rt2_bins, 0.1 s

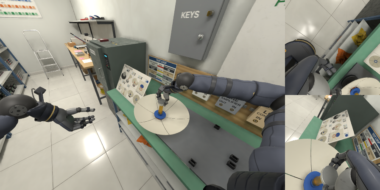R 525 -276 1080, 2 1 -100, 99 10 2, 46, tips 16 15 124, 24 76 125, 6 76 125, -10 43 56, -22 42 51. L 498 117 1118, 22 -93 -29, -5 -31 95, 41, tips 15 -19 125, 23 -75 126, 7 -75 125, -10 -40 66, -21 -39 60. Base. Camera 133 -26 1470, 76 -24 -61, -30 -95 0

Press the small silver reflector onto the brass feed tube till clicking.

0 128 128 128 128 128 128 173 128 128 128 128 128 128 128 128 128 128 128 128 128 128 128 128 128 128 128 128 128 145 128 128 128 128 128 128 128 128 128 128 128 128 128 128 128 128 128 128
